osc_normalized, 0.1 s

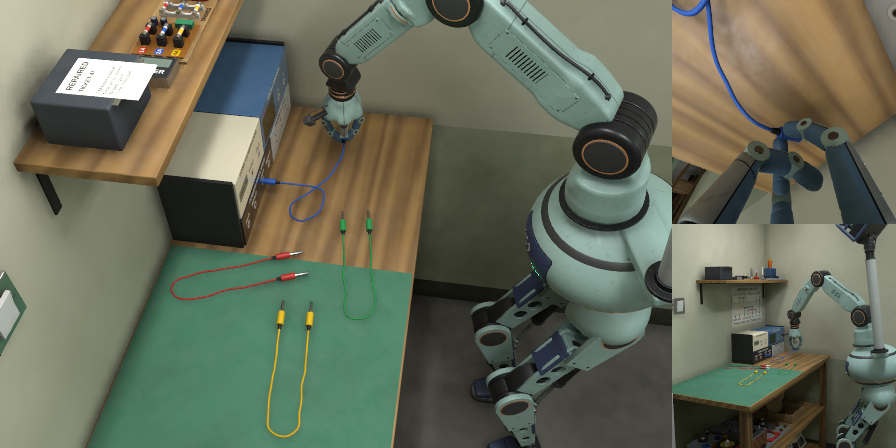R 427 -358 68, -2 -13 -99, -2 -99 13, 18, tips 0 29 102, 11 1 144, -11 1 144. Base. Camera 537 906 1211, -4 -66 -75, -100 9 -2

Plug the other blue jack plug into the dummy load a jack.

[0.038, -0.002, 0.000, -0.003, -0.024, 0.179, 0.96, 0.000, 0.000, 0.000, 0.000, 0.000, 0.000, 0.000, 0.000, 0.000, 0.000, 0.000, 0.000]
